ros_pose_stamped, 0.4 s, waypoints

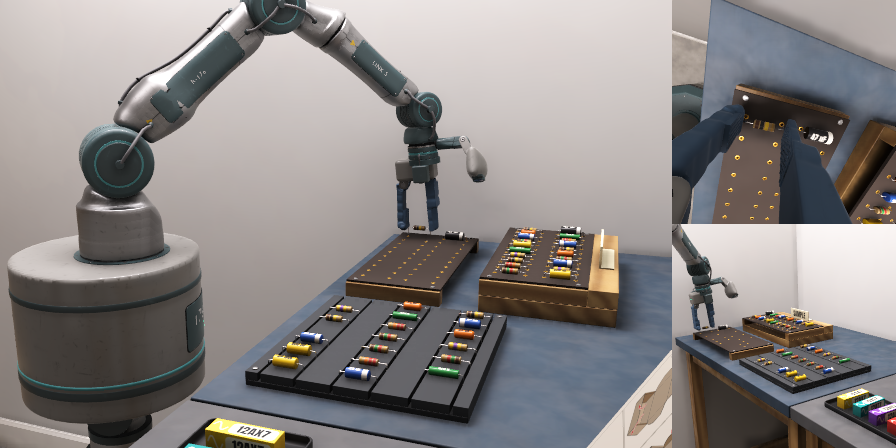R 643 203 39, 11 -5 -99, 91 -39 12, 49. Camera 392 -1283 394, 3 97 -23, 100 -3 -1
pose: {position: {x: 0.6432, y: 0.2031, z: 0.0393}, orientation: {x: 0.832, y: 0.551, z: 0.033, w: 0.052}}
gripper: {position: 0.0492}

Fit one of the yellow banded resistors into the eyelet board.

pose: {position: {x: 0.6432, y: 0.2010, z: 0.0395}, orientation: {x: 0.832, y: 0.551, z: 0.033, w: 0.052}}
gripper: {position: 0.0425}
